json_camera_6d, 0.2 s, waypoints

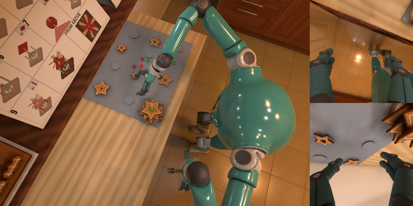R -94 -101 1025, -60 43 68, 21 90 -39, 89, tips 0 -54 145, 12 53 147, -12 53 146. L 127 290 780, -2 31 95, 10 -94 31, 126, tips 0 75 145, 12 -74 147, -12 -74 147. Base. Camera 1058, 2 -31 -95
{"right": {"position": [-0.094, -0.101, 1.025], "rotation": [0.774, 0.089, 0.627, 0.210, 0.898, -0.387], "gripper": 0.089, "thumb": [0.000, -0.054, 0.145], "index": [0.012, 0.053, 0.147], "middle": [-0.012, 0.053, 0.146]}, "left": {"position": [0.127, 0.290, 0.780], "rotation": [-0.995, -0.099, 0.009, 0.097, -0.945, 0.313], "gripper": 0.126, "thumb": [0.000, 0.075, 0.145], "index": [0.012, -0.074, 0.147], "middle": [-0.012, -0.074, 0.147]}, "base": [0.000, 0.000, 0.000]}

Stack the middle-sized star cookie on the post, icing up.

{"right": {"position": [-0.146, -0.108, 1.037], "rotation": [0.767, 0.210, 0.606, 0.057, 0.919, -0.391], "gripper": 0.090, "thumb": [0.000, -0.054, 0.145], "index": [0.012, 0.053, 0.147], "middle": [-0.012, 0.053, 0.146]}, "left": {"position": [0.127, 0.290, 0.779], "rotation": [-0.995, -0.099, 0.010, 0.097, -0.945, 0.312], "gripper": 0.126, "thumb": [0.000, 0.075, 0.145], "index": [0.012, -0.074, 0.147], "middle": [-0.012, -0.074, 0.147]}, "base": [0.000, 0.000, 0.000]}
